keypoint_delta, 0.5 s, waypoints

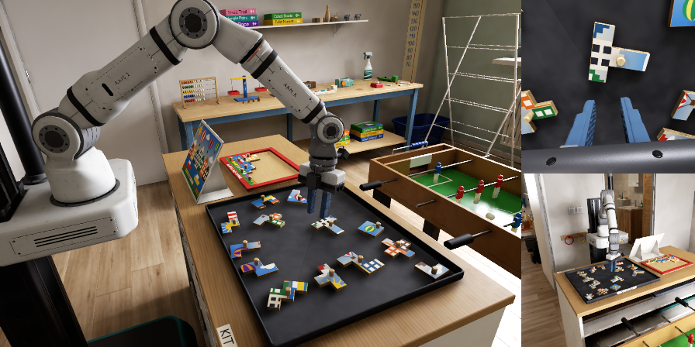R 127 462 735, -9 99 -9, 74 1 -68, 28. Base. Camera 536, -2 42 91, 100 5 0

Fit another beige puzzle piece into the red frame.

R559512372516501516522501523 B500500500
